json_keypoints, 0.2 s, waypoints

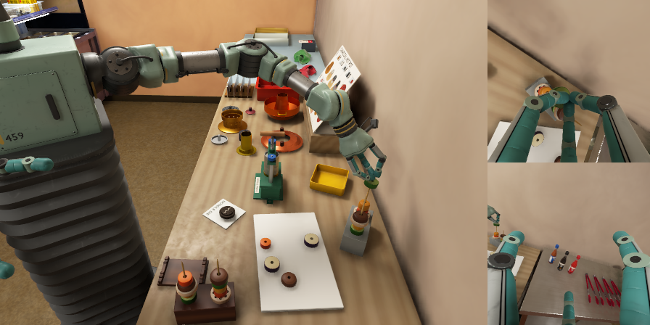R 500 -5 506, 63 77 -7, 76 -63 -14, 142, tips 0 -82 147, 71 41 147, -71 41 147. L 434 784 222, 50 36 -79, 67 41 61, 1, tips 0 10 144, 7 -4 144, -7 -4 144. Base. Camera 886 129 764, -73 38 -57, 47 88 -2
{"right": {"points": [424.7, -98.2, 514.6, 438.2, 46.0, 516.9, 561.9, -56.4, 494.8], "thumb": [0.0, -81.8, 146.7], "index": [70.7, 40.8, 146.7], "middle": [-70.7, 40.8, 146.7]}, "left": {"points": [374.7, 741.0, 316.9, 441.5, 788.5, 228.6, 427.4, 779.8, 215.8], "thumb": [0.0, 9.5, 144.4], "index": [6.9, -3.8, 144.1], "middle": [-7.2, -3.9, 144.0]}, "base": [0.0, 0.0, 0.000]}

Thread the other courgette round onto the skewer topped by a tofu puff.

{"right": {"points": [424.3, -98.6, 514.6, 437.8, 45.6, 517.0, 561.5, -56.9, 495.0]}, "left": {"points": [374.7, 741.3, 308.9, 444.2, 790.7, 223.1, 423.3, 777.7, 204.3], "thumb": [0.0, 13.0, 146.1], "index": [11.9, -6.9, 146.6], "middle": [-11.8, -7.0, 146.6]}, "base": [0.0, -0.2, 0.000]}
